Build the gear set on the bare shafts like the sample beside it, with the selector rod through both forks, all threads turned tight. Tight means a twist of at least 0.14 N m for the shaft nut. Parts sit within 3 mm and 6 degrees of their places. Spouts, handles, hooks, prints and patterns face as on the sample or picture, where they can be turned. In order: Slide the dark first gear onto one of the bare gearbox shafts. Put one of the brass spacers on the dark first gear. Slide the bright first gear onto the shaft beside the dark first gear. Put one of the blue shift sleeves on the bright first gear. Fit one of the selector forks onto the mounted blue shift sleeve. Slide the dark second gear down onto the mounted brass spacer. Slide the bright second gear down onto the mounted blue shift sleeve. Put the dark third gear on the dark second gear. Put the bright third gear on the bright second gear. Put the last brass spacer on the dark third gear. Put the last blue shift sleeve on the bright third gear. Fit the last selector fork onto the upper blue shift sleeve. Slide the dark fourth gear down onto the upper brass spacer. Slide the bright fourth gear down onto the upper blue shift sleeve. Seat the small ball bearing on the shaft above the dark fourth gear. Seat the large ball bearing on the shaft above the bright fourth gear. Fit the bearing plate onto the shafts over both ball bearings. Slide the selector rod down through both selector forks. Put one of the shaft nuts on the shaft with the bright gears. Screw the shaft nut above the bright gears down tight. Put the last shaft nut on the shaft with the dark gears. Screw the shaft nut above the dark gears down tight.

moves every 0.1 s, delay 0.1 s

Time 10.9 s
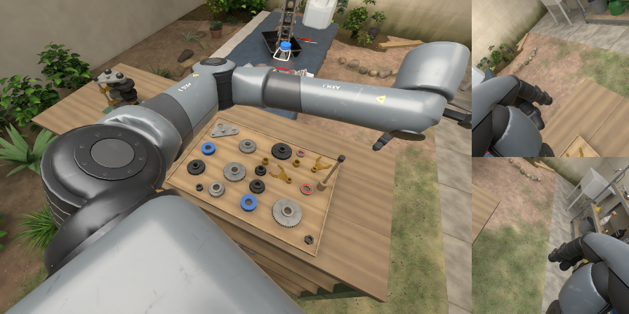C554 R642598246499600500568501573096t517487622i529606623m506607625r482607621e585502163 L592591335500600500432500427080t517513622i529394624m506437610r486436614e489564343 E543554

Lr500505478
Lm500502494r500501493
Li500501501m500500495r500499495
L497494503t500494502i499511502r500499496
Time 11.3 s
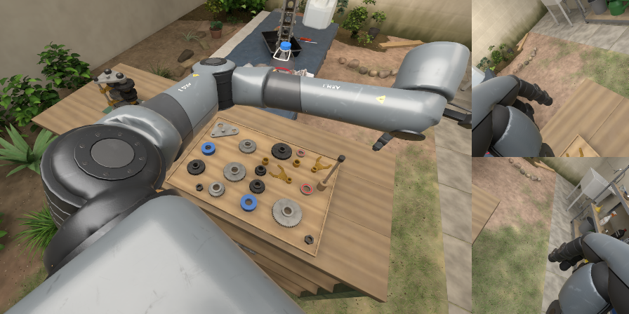C554 R642598246499600500568501573096t517487622i529606623m506607625r482607621e585502163 L592591335500600500432500427071t517513622i529395624m506456579r487461571e489564343 E543554

L493484507t500489502i498517502
L483480515t500488501i499514500
L470482524t500488500i499509499
L460489529t500490500i499509500
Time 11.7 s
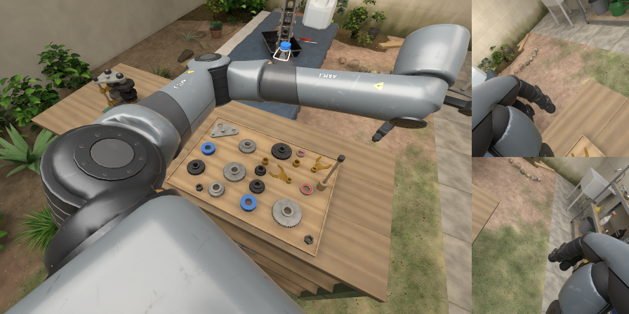C554 R642598246499600500568501573096t517487622i529606623m506607625r482607621e585502163 L588585339500600501432501427053t517503624i527411625m506456575r487460567e485562344 E543554

L455497528t500488500i499512500
L454505525t500488500i499511500e450498503
L453512522t500490500i500505500e446495500
L454518518t500497500i500506499
